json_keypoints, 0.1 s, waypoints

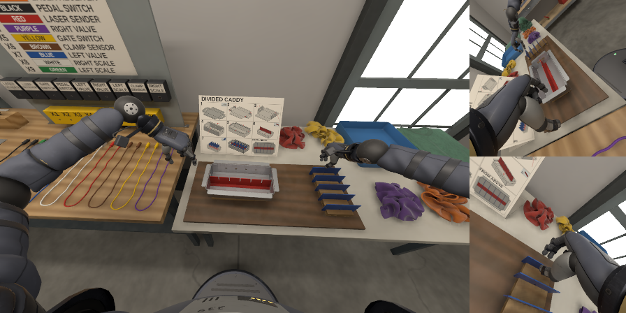R 579 -373 881, 7 0 -100, 100 -2 7, 21, tips 14 29 124, 23 65 126, 6 65 125, -10 40 66, -22 39 60. L 489 202 966, 0 0 -100, 4 100 0, 47, tips 15 -4 124, 15 -89 125, 7 -44 75, -10 -40 66, -21 -39 60. Base. Camera 129 3 1393, 68 2 -74, 3 -100 0
{"right": {"points": [569.8, -372.6, 1000.5, 558.1, -372.3, 879.3, 599.2, -373.0, 882.3], "thumb": [14.5, 28.6, 124.4], "index": [23.4, 64.9, 125.9], "middle": [6.0, 64.8, 124.9], "ring": [-9.9, 40.2, 66.3], "little": [-21.5, 39.3, 59.5]}, "left": {"points": [488.7, 201.2, 1085.6, 489.9, 235.3, 965.7, 487.4, 168.1, 965.4], "thumb": [15.1, -4.1, 124.1], "index": [15.1, -89.0, 125.2], "middle": [6.5, -43.8, 74.8], "ring": [-9.6, -40.3, 65.9], "little": [-21.4, -39.2, 59.7]}, "base": [0.0, 0.0, 0.000]}

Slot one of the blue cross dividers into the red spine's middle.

{"right": {"points": [581.3, -421.9, 980.5, 569.9, -422.0, 859.3, 610.7, -422.6, 862.4], "thumb": [14.5, 29.4, 124.0], "middle": [6.0, 64.2, 125.0], "ring": [-9.9, 40.1, 65.5], "little": [-21.3, 39.3, 59.6]}, "left": {"points": [489.1, 202.5, 1085.3, 489.6, 236.3, 965.4, 487.8, 169.0, 965.3], "thumb": [15.1, -3.9, 124.1], "index": [15.1, -89.1, 125.2], "middle": [6.5, -43.8, 74.7], "ring": [-9.5, -40.1, 65.5], "little": [-21.5, -38.7, 58.9]}, "base": [0.0, 0.0, -0.001]}
